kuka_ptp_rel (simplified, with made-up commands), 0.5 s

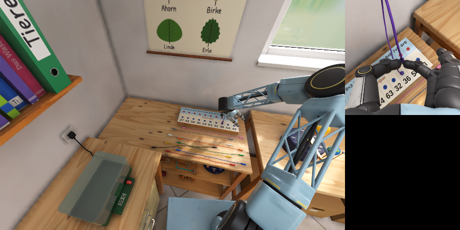R joints 43 55 47 110 64 -52 45, 813 -200 162, 51 -44 -74, -77 -62 -16, 4, tips 0 -16 159, 30 95 177, 0 12 161, -30 103 173. Torso joints 561. Base. Camera 21 207 934, 70 4 -72, 5 -100 0

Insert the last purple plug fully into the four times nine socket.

PTP_REL {A1 -5.93, A2 8.35, A3 -6.13, A4 -14.10, A5 4.66, A6 -5.47, A7 -6.16}
GRIP(0.0)
